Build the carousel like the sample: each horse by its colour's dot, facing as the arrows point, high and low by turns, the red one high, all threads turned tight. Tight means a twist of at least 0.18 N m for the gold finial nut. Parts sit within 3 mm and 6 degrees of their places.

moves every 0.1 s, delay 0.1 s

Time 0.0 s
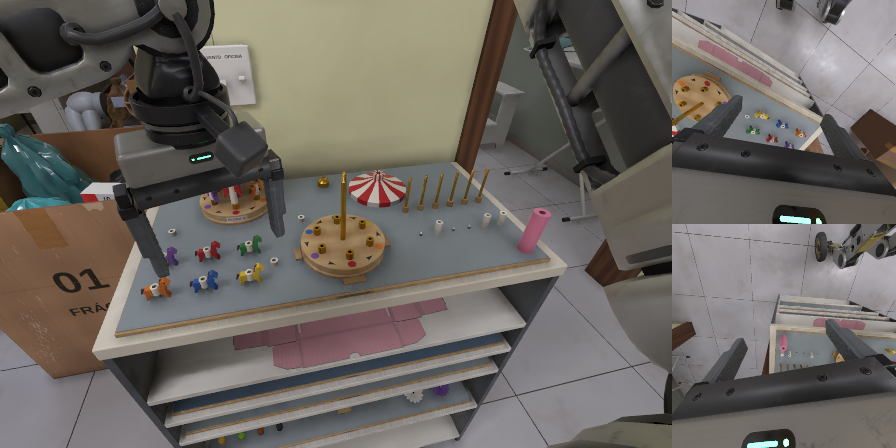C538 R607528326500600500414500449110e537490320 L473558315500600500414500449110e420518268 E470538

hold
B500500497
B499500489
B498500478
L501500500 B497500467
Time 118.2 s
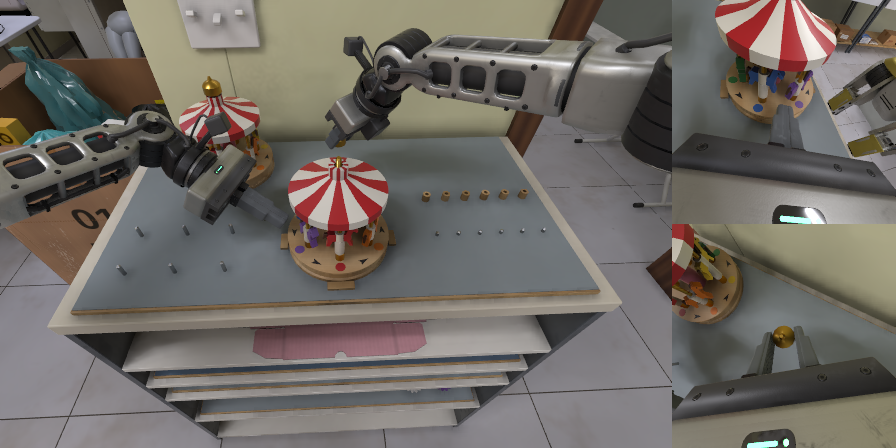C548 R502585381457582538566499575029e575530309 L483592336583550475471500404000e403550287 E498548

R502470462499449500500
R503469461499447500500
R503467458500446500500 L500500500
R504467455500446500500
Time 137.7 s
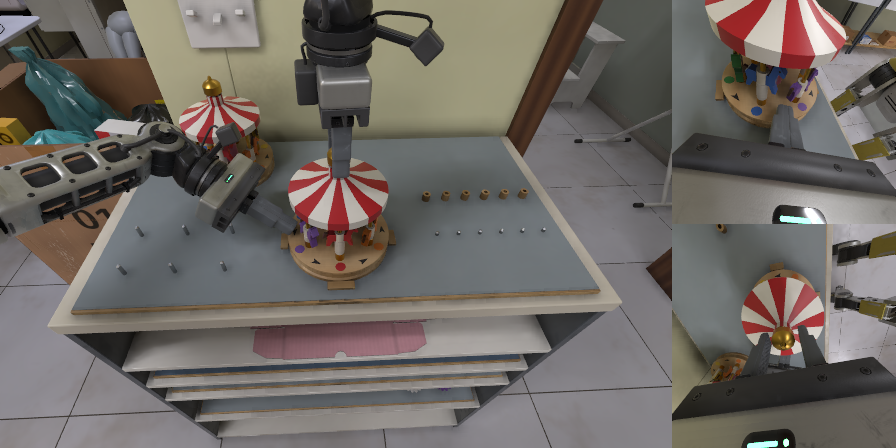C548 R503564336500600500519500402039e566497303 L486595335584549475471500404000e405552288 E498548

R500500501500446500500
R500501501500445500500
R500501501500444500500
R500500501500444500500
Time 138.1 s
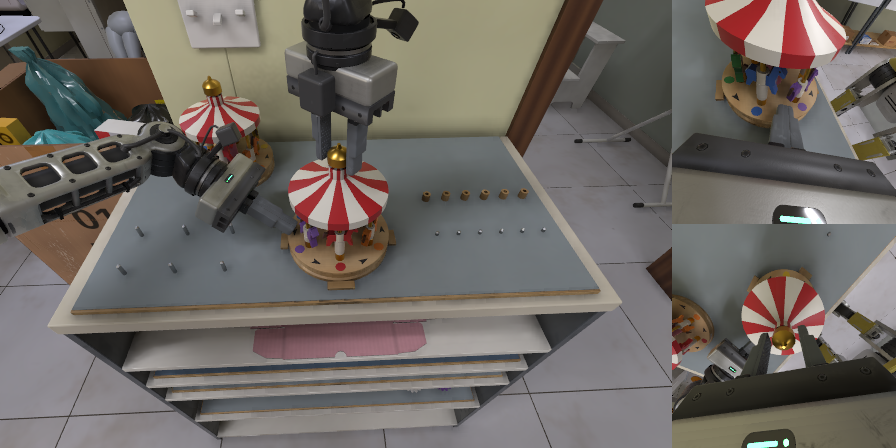C548 R503564336500600500589500454039e568502305 L486595335584549475471500404000e405552288 E498548

R500500500500444500500
R500500500500444500500
R500501501500444500500e501506502
R500501501500444500500
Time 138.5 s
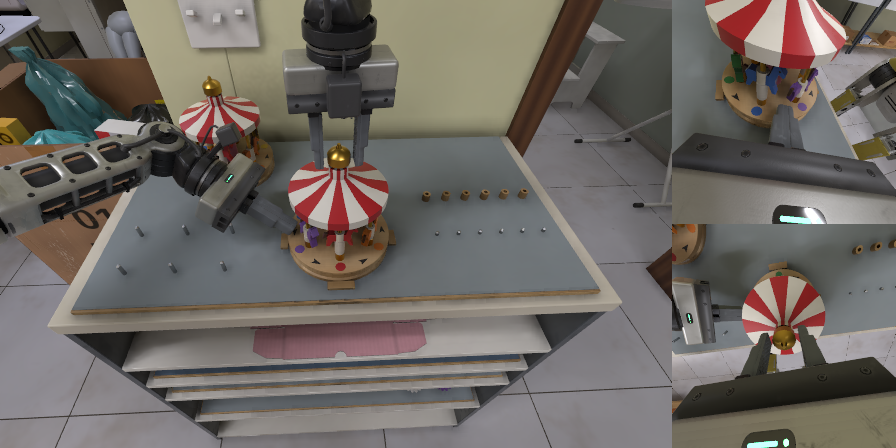C548 R503564336500600500594500534039e568506306 L486595335584549475471500404000e405552288 E498548

R500501501500445500500
R500500500500445500500
R500500500500444500500
R500500500500444500500
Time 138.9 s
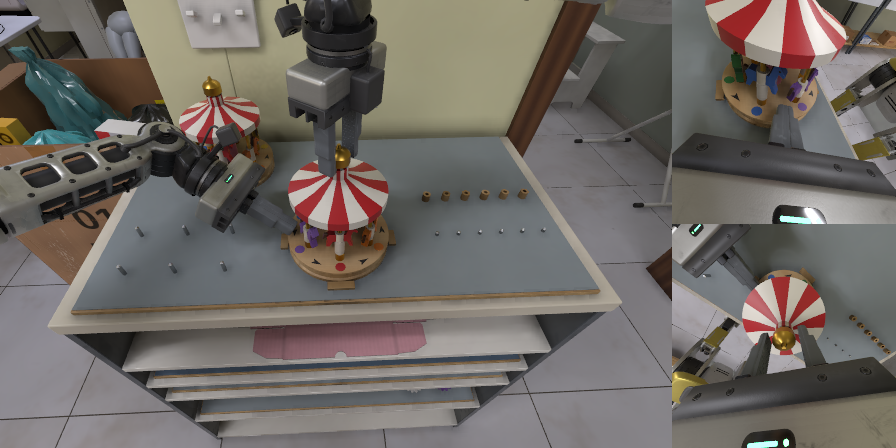C548 R503564336500600500549500587039e569508307 L486595335584549475471500404000e405552288 E498548

R500500501500444500500
R500501501500444500500
R499501501500444500500e499503501
R499500500500444500500
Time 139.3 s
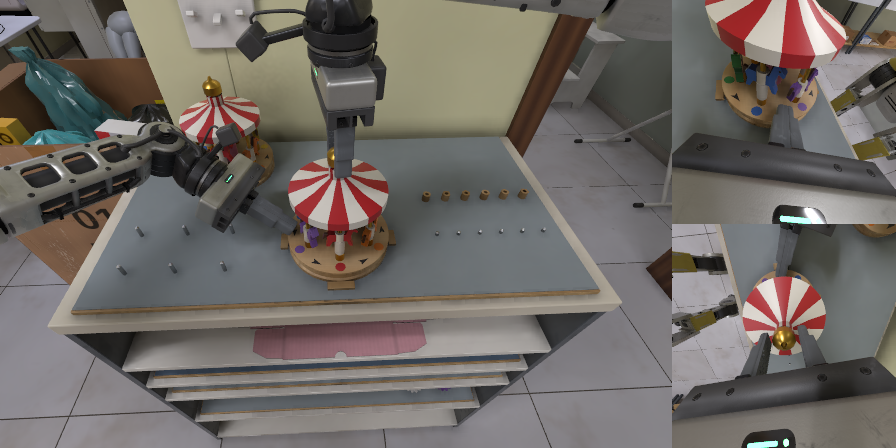C548 R503564336500600501460499592039e569511308 L486595335584549475471500404000e405552288 E498548

R500500500500445500500
R500501500500445500500
R500501501500444499500
R500500501500444499500
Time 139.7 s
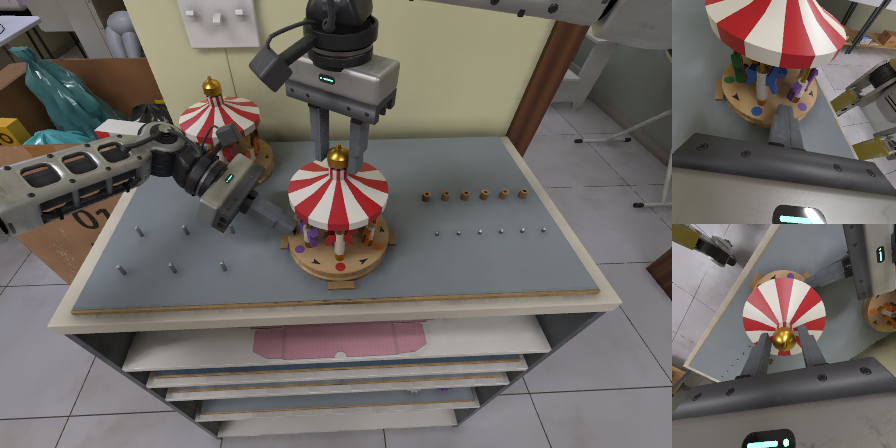C548 R503564336500600500406500534039e569514308 L486595335584549475471500404000e405552288 E498548

R500500500500444500500
R500501500500444500500
R500501501500444500500
R499500501500448500500
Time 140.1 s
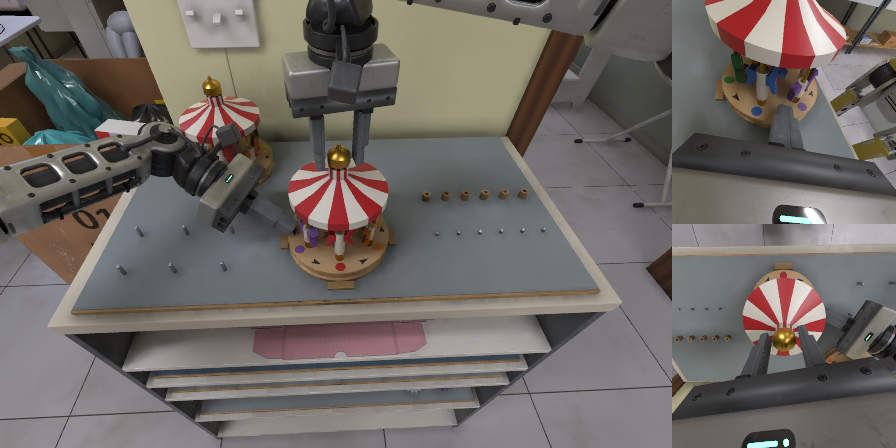C548 R503564336499600500411500454039e570516309 L486595335584549475471500404000e405552288 E498548

R500500500500467499500
R500500500500491499483
R500500501500522500500e500495499
R500500501500546501500
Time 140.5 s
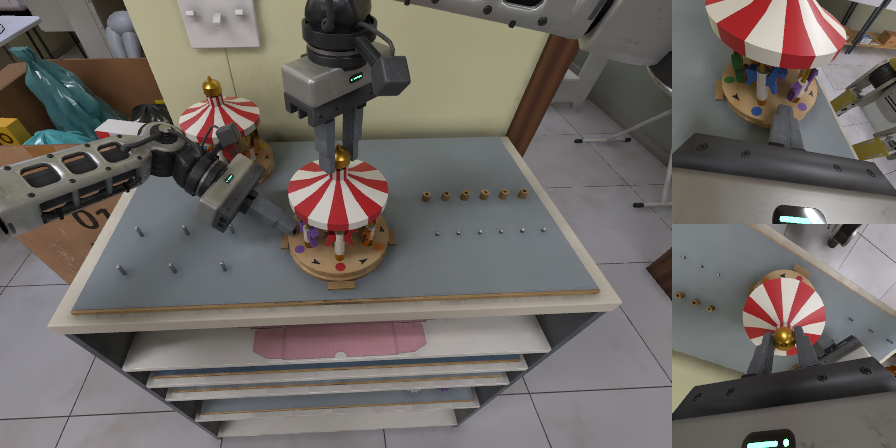C548 R503564336500600500425500434029e569516309 L486595335584549475471500404000e405552288 E498548

R499500501500556500500
R499500501500558500500
R500500501500558500490
R500500501500558500500
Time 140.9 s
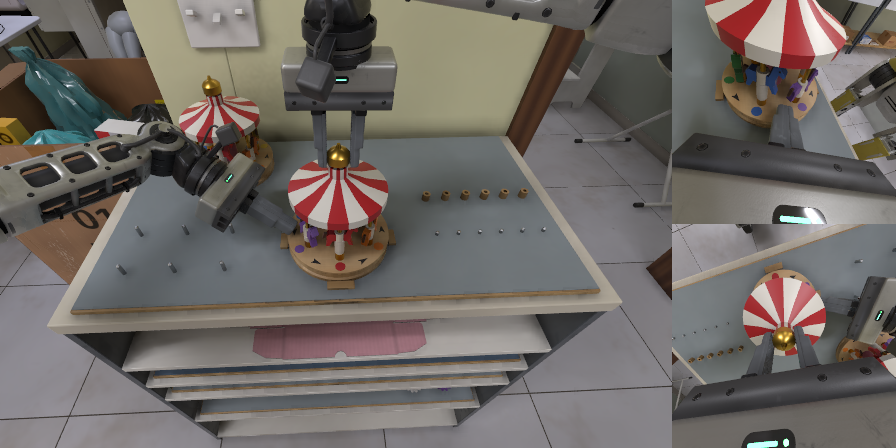C548 R503564336500600500400500509029e569514308 L486595335584549475471500404000e405552288 E498548

R500500501500559501500e501493499
R500500501500559501500
R500500501500558500500
R500500501500558500500
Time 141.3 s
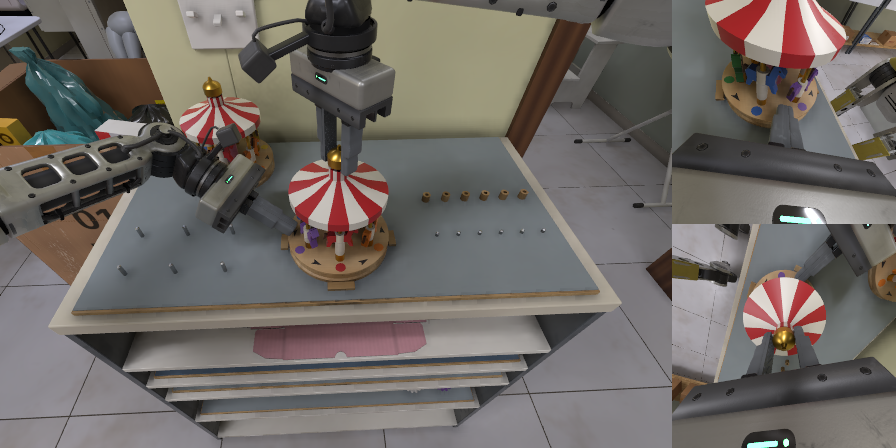C548 R503564336500600500451500587029e569512308 L486595335584549475471500404000e405553288 E498548

R500500500500558500500
R500500500500558500500
R500500500500559500500e499492498
R500500500500559500500
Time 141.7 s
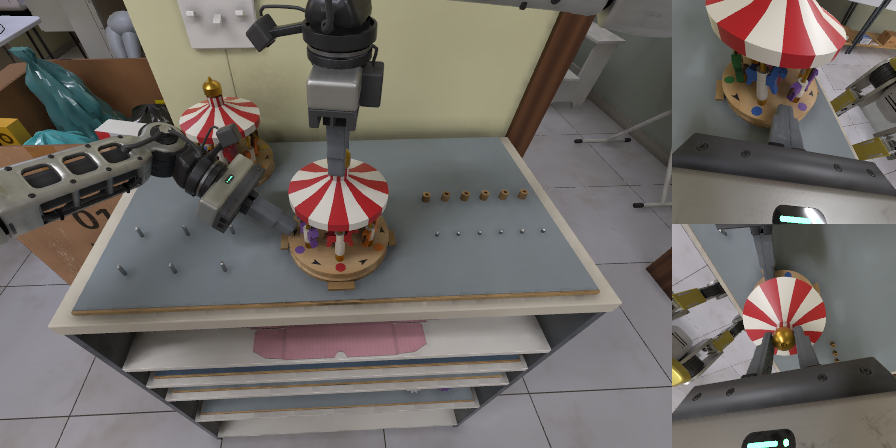C548 R503564336500600500523500597029e569510308 L486595335584549475471500404000e405553288 E498548

R500500500500558500500
R500500500500558500500
R500500500500558500500e499490497
R500500500500558500500
